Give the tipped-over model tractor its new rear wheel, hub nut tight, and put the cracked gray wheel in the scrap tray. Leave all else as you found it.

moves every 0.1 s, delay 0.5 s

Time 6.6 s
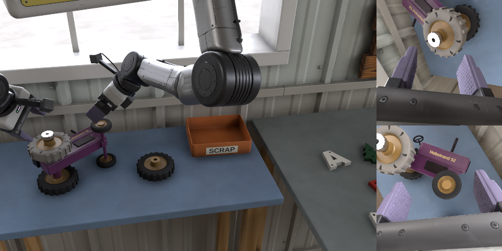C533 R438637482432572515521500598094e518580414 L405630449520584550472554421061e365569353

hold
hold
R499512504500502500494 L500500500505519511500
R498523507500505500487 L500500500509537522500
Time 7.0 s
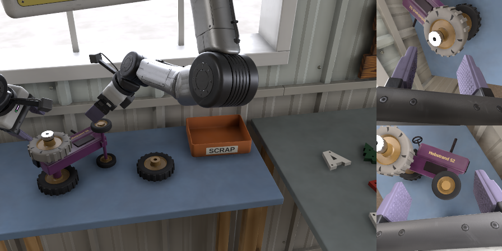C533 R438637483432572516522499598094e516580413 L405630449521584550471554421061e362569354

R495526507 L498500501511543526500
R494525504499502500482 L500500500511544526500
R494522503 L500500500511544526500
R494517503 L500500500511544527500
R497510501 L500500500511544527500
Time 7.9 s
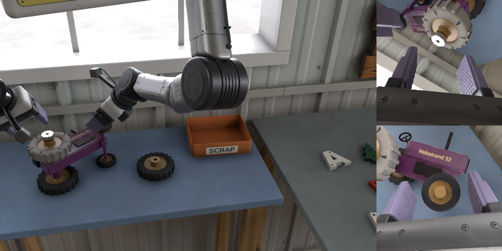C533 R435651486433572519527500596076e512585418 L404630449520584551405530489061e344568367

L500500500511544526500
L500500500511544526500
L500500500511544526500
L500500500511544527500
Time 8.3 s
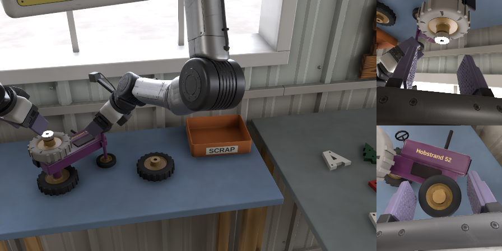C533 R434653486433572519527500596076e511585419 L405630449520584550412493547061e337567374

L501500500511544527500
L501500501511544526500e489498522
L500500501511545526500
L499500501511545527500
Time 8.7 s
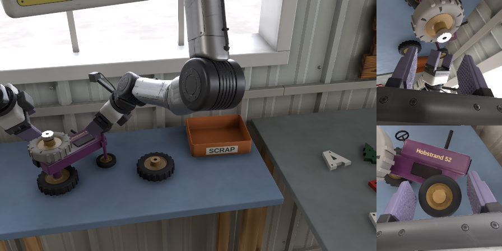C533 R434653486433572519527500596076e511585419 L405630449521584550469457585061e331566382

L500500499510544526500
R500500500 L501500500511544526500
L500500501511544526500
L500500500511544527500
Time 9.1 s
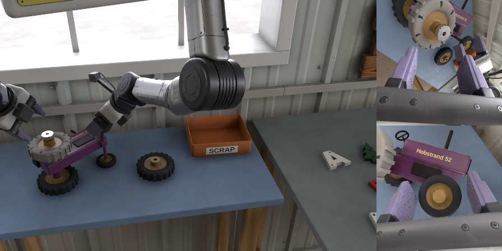C533 R434653486433572519527500596076e511585419 L405630449520584551553447566061e325565392

L500500500511544527500
L500500500511544526500e494498526
L500500500511544526500
L500500500511544526500
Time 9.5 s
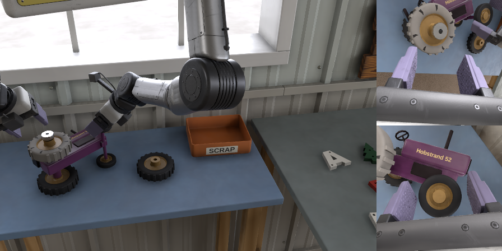C533 R434653486433572519527500596076e511585419 L405630449521584551596472506061e322564400

L501500500509541525500
L501502503503527517500
L501505506495513509497
L502509508489507507500
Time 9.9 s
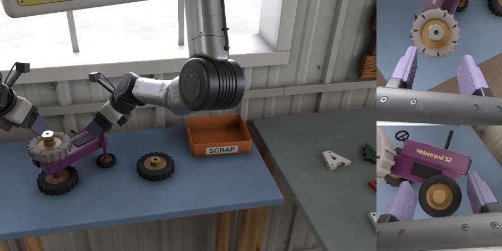C533 R434653486433572519527500596076e511586419 L404630449520584551581515443061e320563411

L504511511486507508496
L504512512485507508500
L503512512485507508500
L503511512485508509500
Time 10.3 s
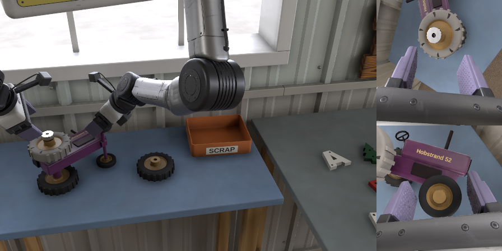C533 R434653486433572519527500596076e511586419 L405630450520585549538539416061e319563419

L503511512485508509496
L503513511486507508500
L503514509487506507497e520496542
L502517506492504505500e517497531
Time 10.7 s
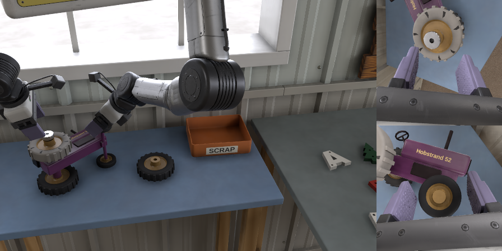C533 R434653486433572519527500596076e511586419 L406634454514594530524526407057e322564435

L500519503497502502500e511502513
L500513498
L500504499
hold
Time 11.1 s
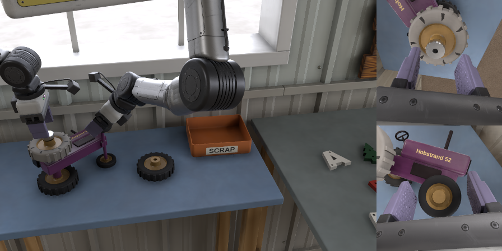C533 R434653486433572519527500596076e511586419 L407640459504600508511507401053e329565454

hold
R500500499500500500494 L500500501500500500491
R500500499500500500460 L500501501500500500460
R500500500500500500460 L500501501500500500460
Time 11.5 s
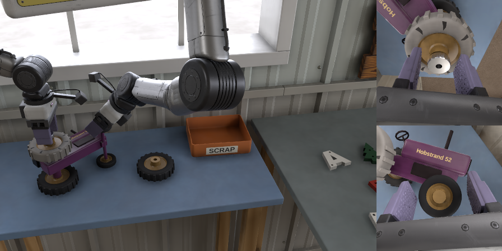C533 R434653486433572519527500596076e511586419 L408647461500600500507500400050e334565462

R500500500500500500460 L500500500500500500460
R500500500500500500460 L500500500500500500460
R500500500500500500490
R500500500500500500490
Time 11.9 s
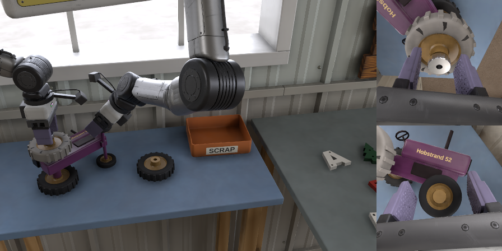C533 R434653486433572519527500596073e511585419 L408647461500600500507500400050e334565462

R500500500500500500490 L500500501500496500500
L500500501500477500500
L500500501500457500500
L500500501500447500500
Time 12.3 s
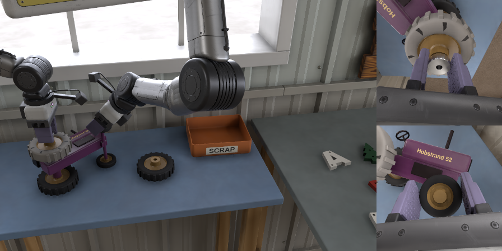C533 R434653485433572519527500596059e511586419 L408647461500600500507500400031e334565462

L500500501500445500500
L500500501500446500500
L500500501500447500500
L500500501500446500500
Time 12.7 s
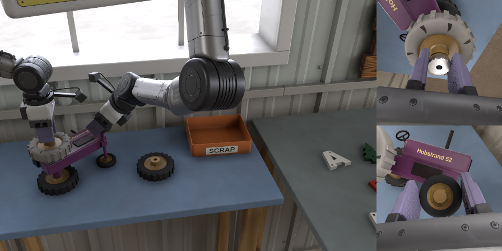C533 R434653485433572519527500596059e511585419 L408647461500600500529500404030e334566459

L500500501500446500500
L500500500500447500500
L500500500500446500500
L500500500500446500500e513514467
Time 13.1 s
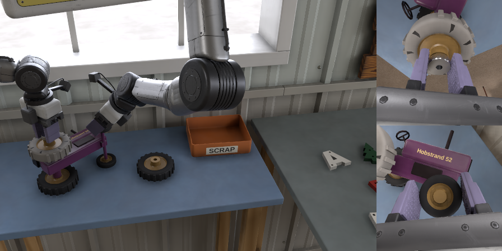C533 R434653485433572519527500596059e511585419 L407647461500600500594500465030e333575440

L500500501500447500500
L500500501500446500500
L500500501500446500500
L501500501500446500500
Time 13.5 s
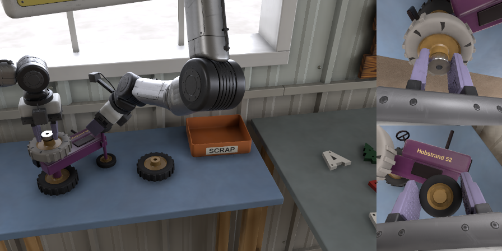C533 R434653485433572519527500596059e511585418 L407647461500600500590500544030e336581426

L501500501500446500500
L501500501500447500500
L501500501500447500500
L501500501500446500500
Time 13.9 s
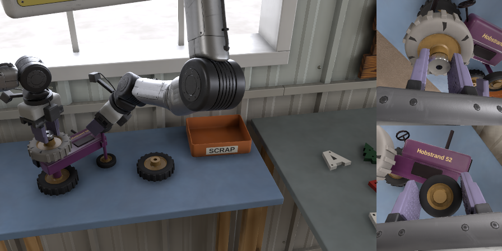C533 R434653485433572519527500596059e511585418 L407647461500600500539500592030e341585416

L501500501500446500500
L501500501500447500500
L501500501500447500500
L501500501500446500500
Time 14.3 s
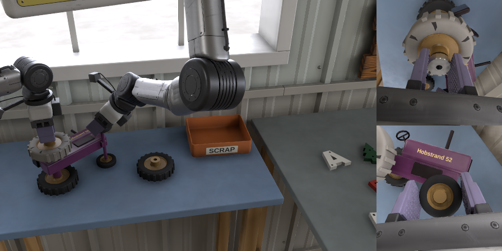C533 R434653485433572519527500596059e511585418 L407647461500600500460500592030e350590404

L500500501500446500500
L500500501500446500500
L500500501500447500500
L500500501500447500500
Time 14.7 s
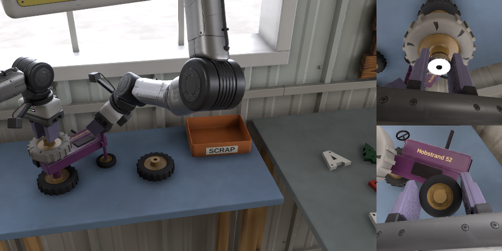C533 R434653485433572519527500596059e511585418 L407647461500600500406500534030e362593393

L500500501500446500500
L500500501500446500500e554496494
L500500501500447500500
L500500501500447500500
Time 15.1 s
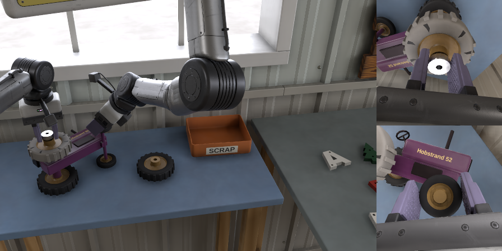C533 R434653485433572519527500596059e511585418 L407647461500600500416500446030e386596382

L500500501500450500511e553491506
L500500501500469500500
L500500500500489500500
hold
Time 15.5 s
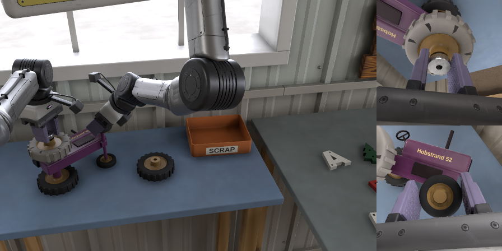C533 R434653485433572519527500596059e511585418 L407646461500600500482500402030e410594380

hold
hold
hold
hold
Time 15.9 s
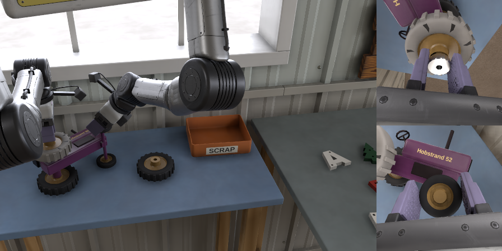C533 R434653485433572519527500596059e511585418 L407647461500600500530500405039e425591382

L500500501500523500500
L500500501500546500500
L499500501500554500500e440510495
L500500501500554499500
L499500500500554500500
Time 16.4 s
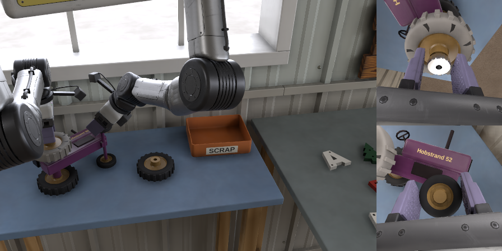C533 R434653485433572519527500596059e511585418 L407646461500600500530500404041e425591382

L500500500500554500500
L500500500500554499500
L500500501500553499500e447499516
L500500501500553500500
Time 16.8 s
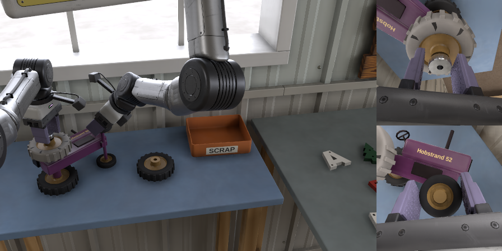C533 R434653485433572519527500596059e511585418 L408646461500600500457500410041e402595380

L500500501500554500500
L500500500500554500500
L500500500500553500500
L500500500499553499500
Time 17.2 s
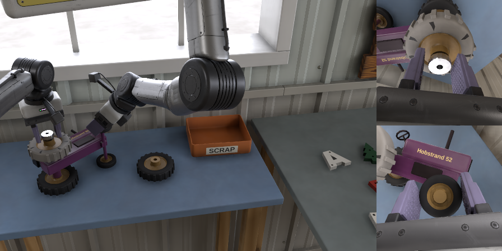C533 R434653485433572519527500596059e511585418 L407646461500600500408500460041e385596383

L500500501499553499500
L500500501500554500500
L500500500500554500500
L500500500500553500500
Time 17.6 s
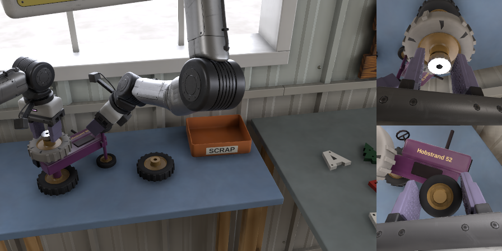C533 R434653485433572519527500596059e511585418 L407646461499600501412499548041e361593394

L500500501500553500500
L500499501500554500500
L500499500500553500500
L500500500499553500500
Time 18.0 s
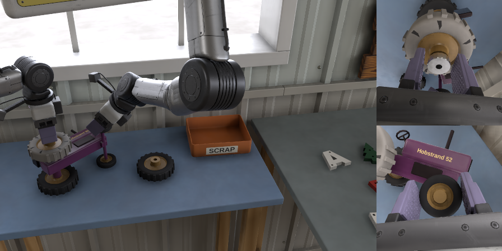C533 R434653485433572519527500596059e511585418 L408647461500600500475500597041e349590405

L500500501499554500500
L500500501500554500500
L500500500500553499500
L500500500499553500500
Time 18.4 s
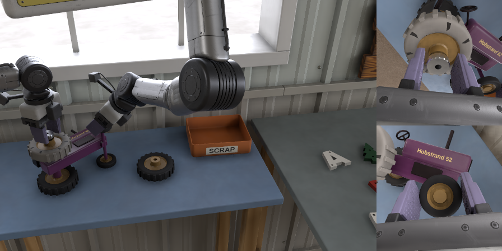C533 R434653485433572519527500596059e511585418 L408646461500600501553500585041e340585417

L500500501500554500500
L500500501500554500500
L499499500500553500500
L500499500500553500500
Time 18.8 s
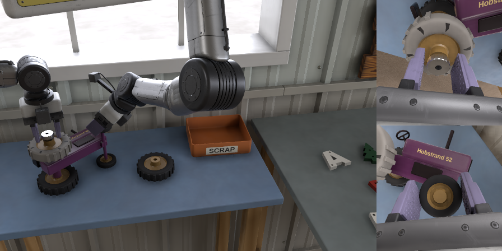C533 R434653485433572519527500596059e511585418 L407647461500600500596500530041e336581427

L500500500499554500500
L500500501499554500500
L500500501500549500500
L500500500500531500500e504489520
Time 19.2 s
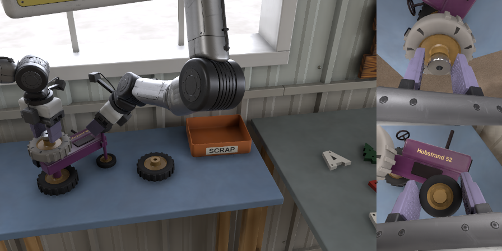C533 R434653485433572519527500596059e511585418 L407647461500600500587500451041e333575440

hold
hold
L500500501500500500460
hold
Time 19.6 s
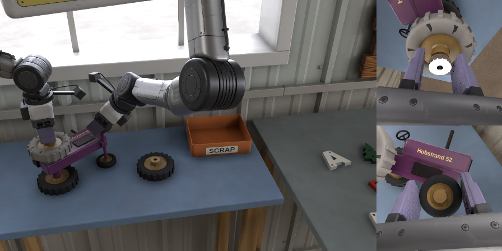C533 R434653485433572519527500596059e511585418 L407646461500600500525500403041e333567457

hold
hold
hold
hold
hold
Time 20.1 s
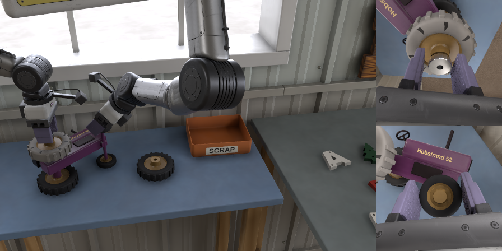C533 R434653485433572519527500596059e511585419 L407647461500600500507500400041e334564462

hold
L500500501500477500500
L500499501500455500500
L500500501500446500500
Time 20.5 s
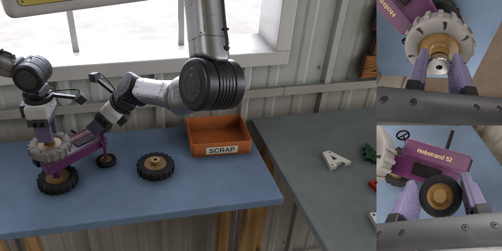C533 R434653485433572519527500596059e511585419 L407647461500600500507500400031e334564462

L500499501500446500500
L500499501500446500500
L500500501501446500500e503518463
L501500501501446500500
L501500501500447500500
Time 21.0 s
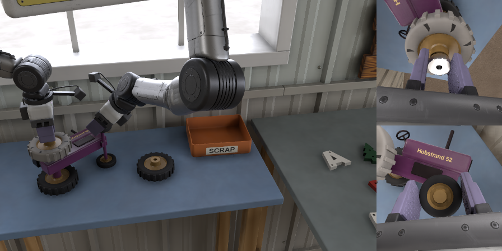C533 R434653485433572519527500596059e511585419 L407646461500600500548500412031e332569451

L500499501500447500500
L500499501500446500500
L501499501500446500500
L501500501501447500500
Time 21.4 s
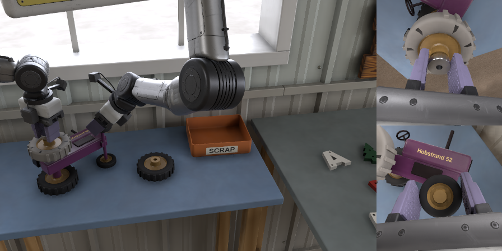C533 R434653485433572519527500596059e511585418 L407646461500600500597500475031e333577436

L501499501501446500500
L500499501500446500500
L500499501500447500500
L501500501500447500500
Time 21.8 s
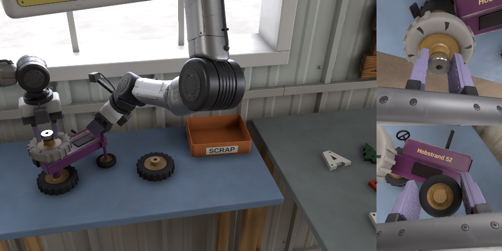C533 R434653485433572519527500596059e511585418 L407646461500600499585500553031e337583423

L501500501500446500500
L501500501500446500500
L501499501500446500500
L501499501500446500500
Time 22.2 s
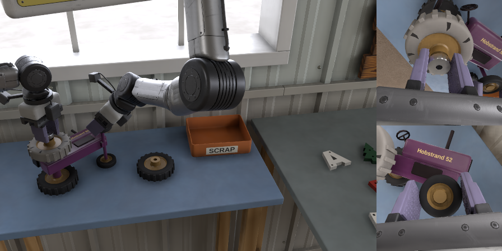C533 R434653485433572519527500596059e511585418 L407646461500600500529500596031e342586413

L501499501500447500500
L501499501500447500500
L501499501500446500500
L501499501500446500500
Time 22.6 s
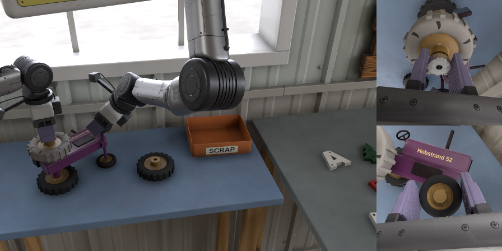C533 R434653485433572519527500596059e511585418 L407646461500600500451500587031e352591402

L501499501500447500500
L501499501500446500500
L501499501500446500500
L501499501500446500500
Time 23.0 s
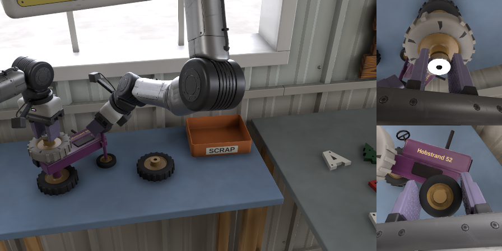C533 R434653485433572519527500596059e511585418 L407646461500600500403500524031e365594391

L500499501500447500500
L500499501500447500500
L500499501500446500500
L500499501500450500510e553490507
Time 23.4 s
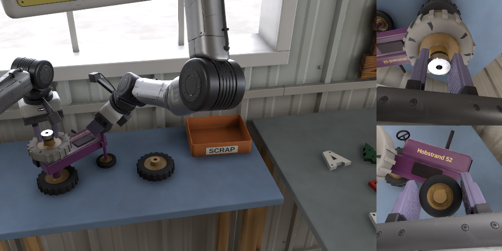C533 R434653485433572519527500596059e511585418 L407646461500600500416500446031e385596383

L500500501500469500500
hold
L500500501500499500500
hold
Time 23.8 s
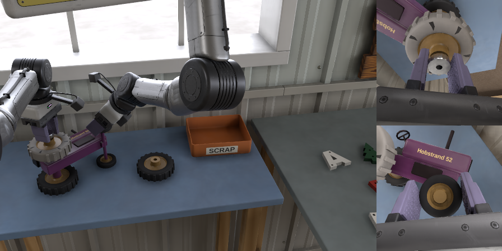C533 R434653485433572519527500596059e511585418 L407646461500600500492500400031e417593380

hold
hold
hold
hold
